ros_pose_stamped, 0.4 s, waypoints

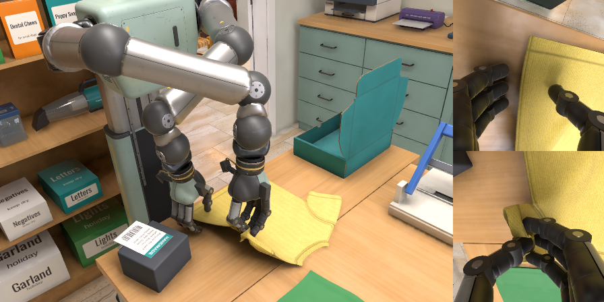R 620 -126 95, 1 -14 -99, 0 99 -14, 0, tips 0 -4 141, 23 2 144, 0 13 147, -23 2 144. L 447 -135 24, 0 19 -98, -22 96 19, 46, tips 0 33 144, 23 -30 146, 0 -31 146, -23 -31 146. Base. Camera 1128 -559 706, -67 52 -52, 65 76 -7
right_pose: {position: {x: 0.6204, y: -0.1265, z: 0.0947}, orientation: {x: 0.000, y: 0.998, z: -0.070, w: 0.003}}
right_gripper: {position: 0.0000}
right_thumb: {thumb_x: 0.0000, thumb_y: -0.0037, thumb_z: 0.1415}
right_index: {index_x: 0.0230, index_y: 0.0021, index_z: 0.1439}
right_middle: {middle_x: 0.0000, middle_y: 0.0128, middle_z: 0.1472}
right_ring: {ring_x: -0.0230, ring_y: 0.0020, ring_z: 0.1437}
left_pose: {position: {x: 0.4470, y: -0.1351, z: 0.0240}, orientation: {x: -0.108, y: 0.990, z: 0.095, w: 0.012}}
left_gripper: {position: 0.0459}
left_thumb: {thumb_x: 0.0000, thumb_y: 0.0327, thumb_z: 0.1445}
left_index: {index_x: 0.0230, index_y: -0.0302, index_z: 0.1464}
left_middle: {middle_x: 0.0000, middle_y: -0.0309, middle_z: 0.1463}
left_ring: {ring_x: -0.0230, ring_y: -0.0309, ring_z: 0.1463}
base: {forward: 0.0000, left: 0.0000, turn_left: 0.000}

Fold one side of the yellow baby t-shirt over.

right_pose: {position: {x: 0.6208, y: -0.1265, z: 0.0945}, orientation: {x: 0.001, y: 0.998, z: -0.070, w: 0.003}}
right_thumb: {thumb_x: 0.0000, thumb_y: 0.0033, thumb_z: 0.1376}
right_index: {index_x: 0.0230, index_y: 0.0023, index_z: 0.1435}
right_middle: {middle_x: 0.0000, middle_y: 0.0014, middle_z: 0.1429}
right_ring: {ring_x: -0.0230, ring_y: 0.0024, ring_z: 0.1434}
left_pose: {position: {x: 0.4474, y: -0.1303, z: 0.0237}, orientation: {x: -0.110, y: 0.989, z: 0.096, w: 0.014}}
left_gripper: {position: 0.0464}
left_thumb: {thumb_x: 0.0000, thumb_y: 0.0328, thumb_z: 0.1444}
left_index: {index_x: 0.0230, index_y: -0.0318, index_z: 0.1473}
left_middle: {middle_x: 0.0000, middle_y: -0.0306, middle_z: 0.1464}
left_ring: {ring_x: -0.0230, ring_y: -0.0306, ring_z: 0.1464}
